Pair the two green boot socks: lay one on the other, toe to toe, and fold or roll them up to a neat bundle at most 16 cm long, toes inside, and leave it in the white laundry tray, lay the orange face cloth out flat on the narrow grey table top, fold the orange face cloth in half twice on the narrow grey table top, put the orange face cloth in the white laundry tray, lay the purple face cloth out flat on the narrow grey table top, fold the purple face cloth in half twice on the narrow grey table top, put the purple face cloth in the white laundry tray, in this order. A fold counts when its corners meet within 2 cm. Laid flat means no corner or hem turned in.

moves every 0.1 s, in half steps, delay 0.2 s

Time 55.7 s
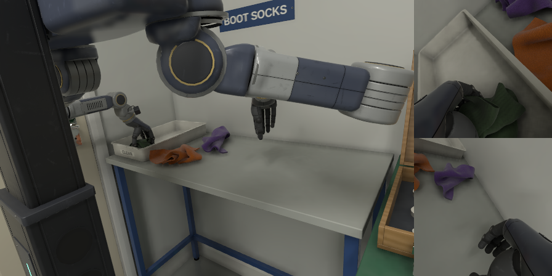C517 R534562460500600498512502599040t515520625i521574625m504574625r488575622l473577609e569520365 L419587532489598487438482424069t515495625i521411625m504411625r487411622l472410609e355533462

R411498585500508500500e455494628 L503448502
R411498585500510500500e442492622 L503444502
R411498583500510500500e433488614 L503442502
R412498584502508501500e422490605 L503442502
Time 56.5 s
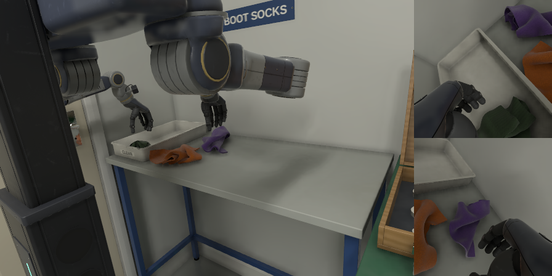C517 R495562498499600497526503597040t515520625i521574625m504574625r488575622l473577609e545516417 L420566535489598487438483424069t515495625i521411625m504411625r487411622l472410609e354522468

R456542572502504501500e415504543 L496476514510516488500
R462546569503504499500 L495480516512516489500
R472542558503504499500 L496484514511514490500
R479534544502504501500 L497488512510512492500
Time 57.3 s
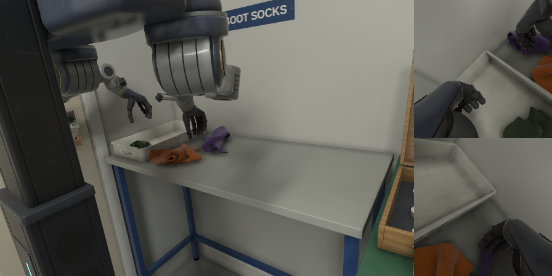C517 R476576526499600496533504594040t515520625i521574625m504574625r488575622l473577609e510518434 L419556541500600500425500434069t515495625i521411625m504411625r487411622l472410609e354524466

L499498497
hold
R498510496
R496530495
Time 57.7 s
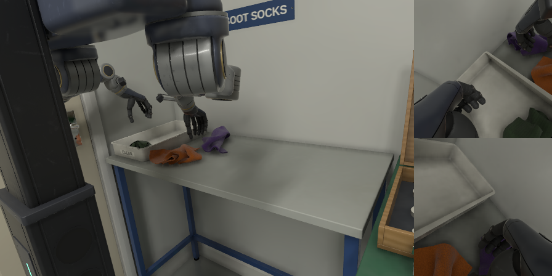C517 R477576526499600497533503594040t515520625i521574625m504574625r488575622l473577609e510518434 L420556541500600500424500434069t515495625i521411625m504411625r487411622l472410609e354524466

R494544494
R496546495
R498544496
R498538496
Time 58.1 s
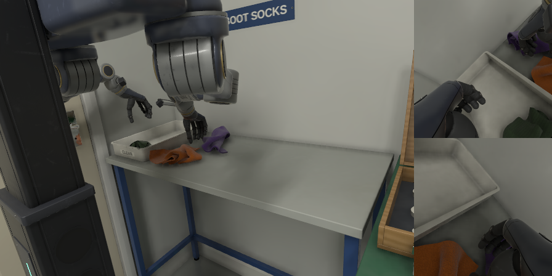C517 R476582526499600497533503594040t515520625i521574625m504574625r488575622l473577609e508521434 L420556541500600500425500434069t515495625i521411625m504411625r487411622l472410609e354524466

R501526496
hold
R501504496
hold
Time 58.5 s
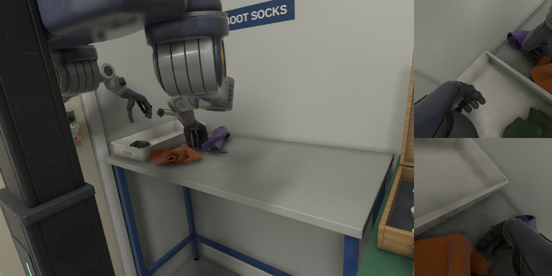C517 R475591526499600497533503595040t515519625i521574625m504574625r488575622l473577609e505524433 L420556541500600500425500434069t515495625i521411625m504411625r487411622l472410609e354524466

hold
hold
Rt500506500i500495500m500495500r500495500l500494500
hold
Ri500495500m500495500r500495500l500494500
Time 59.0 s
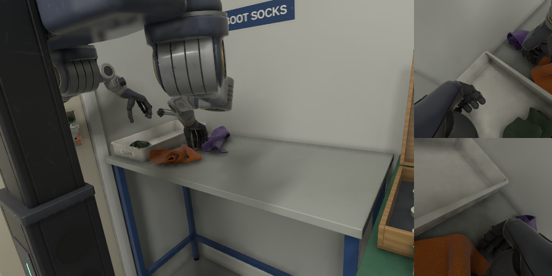C517 R475591526499600497533503595040t515520625i521574625m504574625r488575622l473577609e505524433 L420556541500600500425500434069t515495625i521411625m504411625r487411622l472410609e354524466

Rt501506500i500495500m500495500r500495500l500495500
Rt501506500i500495500m500495500r500495500l500495500
Rt501506499i500495500m500495500r500495500l500495500
Rt500507499i500495500m500495500r500495500l500495500
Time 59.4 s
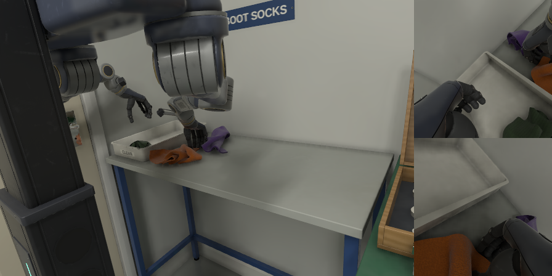C517 R475591526499600497532503595028t514524625i521567625m504567625r488567622l472569609e505524433 L420556541500600500425500434069t515495625i521411625m504411625r487411622l472410609e354524466

Ri500495500m500495500r500495500l500495500
Rt500505500i500495500m500495500r500495500l500495500
Ri500495500m500495500r500495500l500495500
Rt501505500i500495500m500495500r500495500l500495500
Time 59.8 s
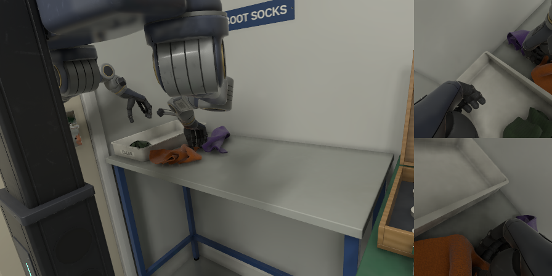C517 R475591526499600497533503595016t514529624i521561626m504560625r488561622l472562609e505524433 L420556541500600500425500434069t515495625i521411625m504411625r487411622l472410609e354524466

Rt501505500i500494500m500495500r500495500l500495500
Rt501506500i500494500m500495500r500495500l500495500
Rt500506500i500494499m500495500r500495500l500495500
Rt500502499i500493498m500494499r500495500l501495500
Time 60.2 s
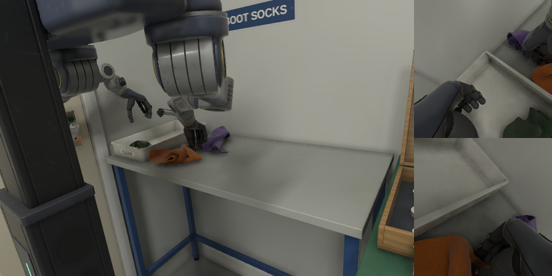C517 R475590526499600497532503595007t515532625i521554626m504554626r487555622l472556609e505524433 L420556541500600500425500434069t515495625i521411625m504411625r487411622l472410609e354524466

Rm500494499r500495500l501496500
Rt501511497m500497498
Rt501518495i499493497m501497497
Rt502523493i499490496m501496497
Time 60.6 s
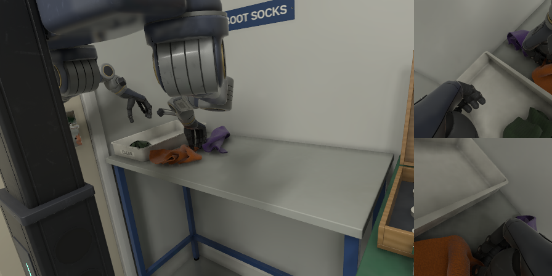C517 R475590526499600497533503595004t515532625i521550625m504550626r487548622l473550609e505524433 L420556541500600500425500434069t515495625i521411625m504411625r487411622l472410609e354524466

hold
hold
hold
R503490492
R500466486e525484502
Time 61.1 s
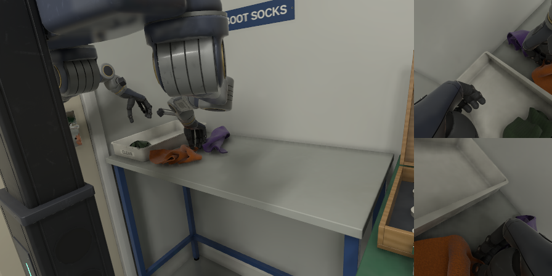C517 R475590526499600497533503595002t515534625i522551626m504552626r487547622l473549609e505524433 L420556541500600500425500434069t515495625i521411625m504411625r487411622l472410609e354524466

R500448481
R500442478
R499456483
R500478493
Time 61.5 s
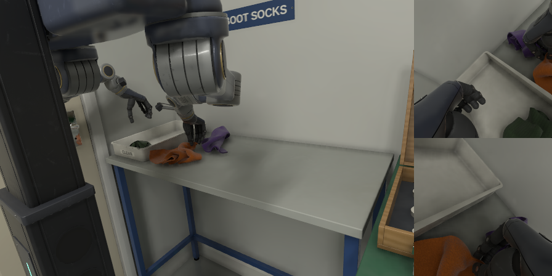C517 R475583523499600497533503594002t515535625i522551626m504552626r487547622l473549609e510522433 L420556541500600500425500434069t515495625i521411625m504411625r487411622l472410609e354524466

hold
R499500497
hold
hold
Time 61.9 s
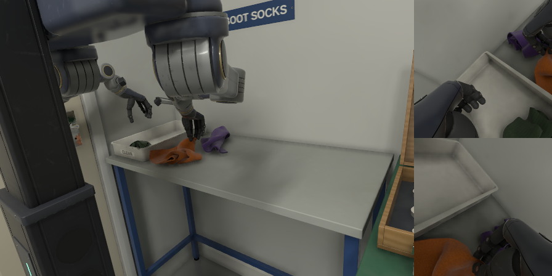C517 R475579522499600497533503594002t515535625i522551626m504552626r487547622l473549609e513520433 L419556541500600500425500434069t515495625i521411625m504411625r487411622l472410609e354524466

hold
hold
R502498497
hold
R501498496
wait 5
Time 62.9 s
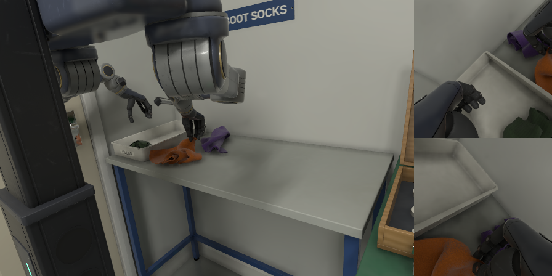C517 R475579522499600497533503594002t515535625i522551626m504552626r487547622l473549609e513520433 L420556541500600500425500434069t515495625i521411625m504411625r487411622l472410609e354524466

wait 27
R516496475500504500500 L511498490501500498500t500495500i500506500m500506500r500506500l500505500
R534494451503508499500 L524498482t500489500i500512500m500512500r500512500l500512500
R549494432504510498500e577506469 L535498472504500498500i500512500m500512500r500512500l500511500
R560496419504512498500e584508459 L546498466505500496500t500491500i500505500m500505500r500505500l500504500
R564502413e583516449 L555498459504500493500t500497500i500504500m500504500r500503500l500502500e502510497
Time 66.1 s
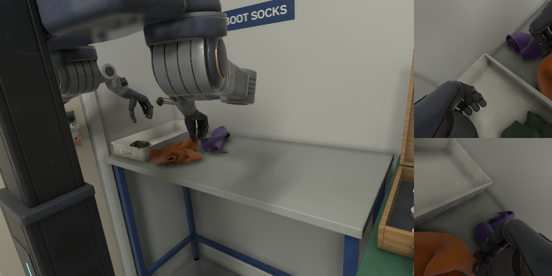C517 R480578515499600499536501593002t515535625i522551626m504552626r487547622l473549609e520521431 L423556539501600501425501434053t515488625i521420626m504420625r487420622l473419609e354525466

R564508413e581518441 L560498455505500492500t500497500i500502500r500502500e504512498
R566510417e576516435 L564500453507500493500t500498499i500503500m500501500
R570512419e570514429 L568500451507500493500t500492498i500505499m500503499l500501500
R575514422e565512423 L569498449507500493500t500499500i501500500m500501500
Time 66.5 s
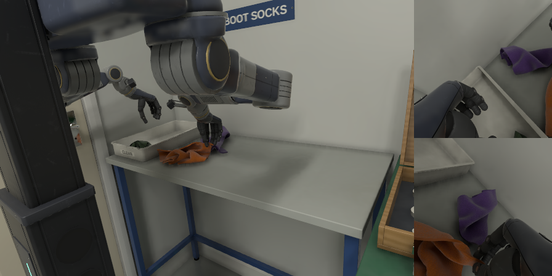C517 R494579497500600501540499591002t515535625i522551626m504552626r487547622l473549609e539524419 L436556531506600505425508434042t515482625i521425625m504425625r487424622l473422609e354527464

R579514427e561510418 L569498449507500493500i500498500
R581510431e557504413 L572498449505500492500m500499501
R583504435e550498408 L575498446507500490500
R585498436e544492407 L576500445508500491500
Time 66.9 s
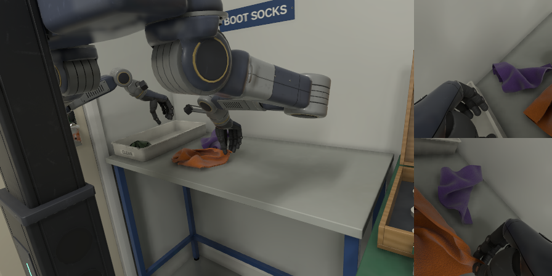C517 R511582481500600500540500591002t515535625i522551626m504552626r487547622l473549609e554527402 L451556520511599510426515435039t515480624i521426625m504426625r487425622l473423609e357531466

R585490436e539486404 L578500443508500491500
R585480439e533476405 L581502441508500491500
R583470442e526468409 L583506439508500491500
R575454446500504500500e519462419 L583516439508500491500
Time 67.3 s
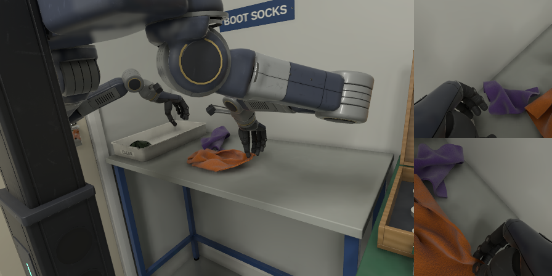C517 R530581467500600500540500591002t515535625i522551626m504552626r487547622l473549609e565525380 L469556509518597516427524436040t515480625i521425625m504426626r487425622l473423609e365538471

R569438452500506500500e514456430 L580526443508502491500
R561426458500508500500e510450444 L576534445508502491500
R555416464500510500500 L572538449508500491500
R548414467500510500500 L568542451508500491500
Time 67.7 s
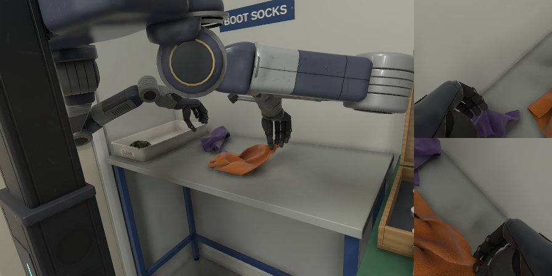C517 R547570456500600500543500590002t515535625i522551626m504552626r487547622l473549609e569517362 L488561496525594521429533438040t515480625i521425625m504426626r487425622l473423609e381549476

R544416469497510501500 L565542454507500493500
R536428474497508501500e500456474 L554534461506500494500
R529448481500506500500e498466482 L540524471503500495500
R514472490 L520512484502500497500
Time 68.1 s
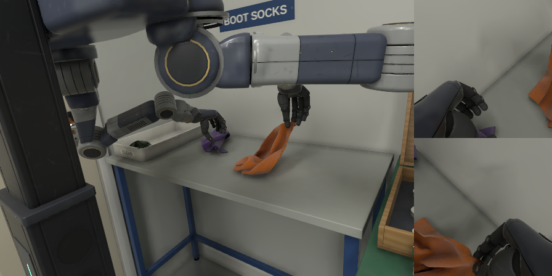C517 R558551449500600500550500587002t515535625i522551626m504552626r487547622l473549609e570507352 L504570486530592526431540440040t515480625i521425625m504426626r487425622l473423609e395560471

R502490497 L503504495
hold
hold
hold
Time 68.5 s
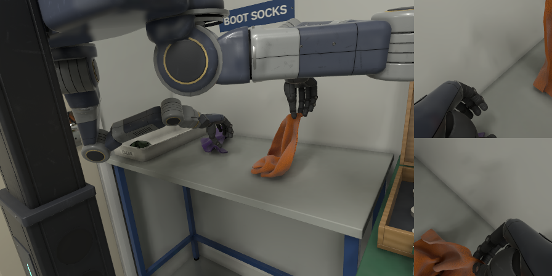C517 R561546447500600500552500586002t515535625i522551626m504552626r487547622l473549609e570502348 L508573483531591528431542441040t515480625i521425625m504426626r487425622l473423609e399562468

hold
hold
R497500501
hold
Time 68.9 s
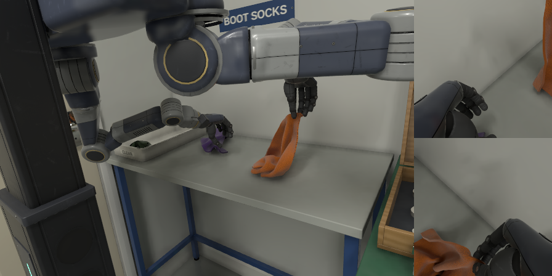C517 R561546447500600500552500586002t515535625i522551626m504552626r487547622l473549609e570502349 L508573483531591528431542441040t515480625i521425625m504426626r487425622l473423609e399562468

hold
hold
hold
hold
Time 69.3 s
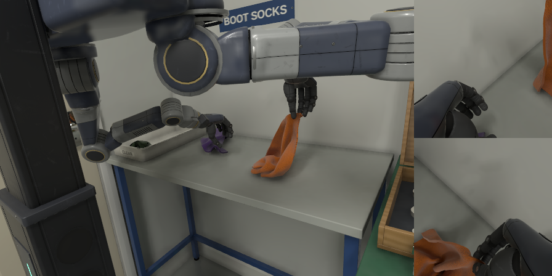C517 R561546447500600500552500586002t515535625i522551626m504552626r487547622l473549609e570502349 L508572484531591528431542441040t515480625i521425625m504426626r487425622l473423609e399562468

hold
hold
hold
hold
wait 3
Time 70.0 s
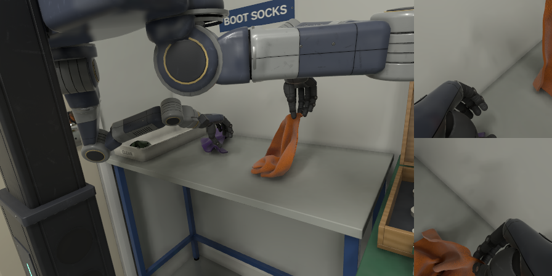C517 R561546447500600500552500586002t515535625i522551626m504552626r487547622l473549609e570502349 L508572484531591528431542441040t515480625i521425625m504426626r487425622l473423609e399562468

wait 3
L514504493495502492500
L530510486488506485500
L541514481484510480500
L549516479482510476500e508514491
L552518479480510475500
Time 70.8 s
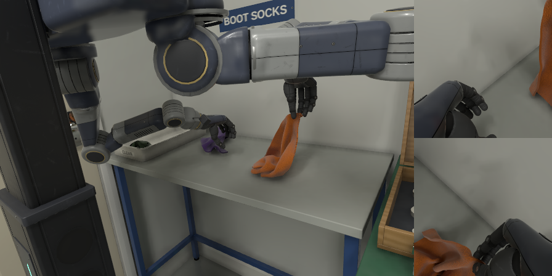C517 R561546447500600500552500586002t515535625i522551626m504552626r487547622l473549609e570502349 L511574482537590523432543440040t515480625i521425625m504426626r487425622l473423609e400563467

L553518477480512475500
L552516479480512475500
L552518479480512475500
L549518479480510475500
